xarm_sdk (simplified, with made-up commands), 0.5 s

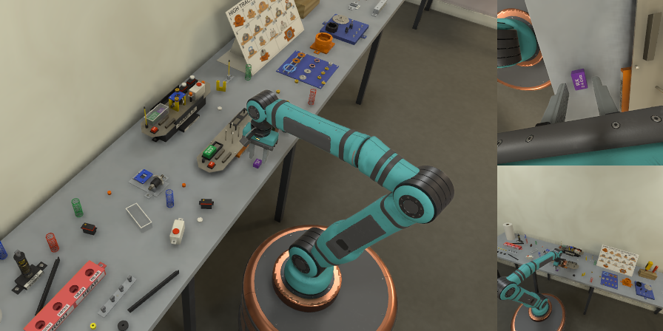R 305 -164 900, 0 0 -100, 96 -27 0, 37. Camera 201 1031 2125, 8 -68 -73, -98 -17 6
arm.set_servo_cartesian([305.2, -164.1, 900.3, 180.0, -0.2, 74.2])
arm.set_gripper_position(285)

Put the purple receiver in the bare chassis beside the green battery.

arm.set_servo_cartesian([304.6, -163.5, 883.5, 180.0, -0.2, 74.2])
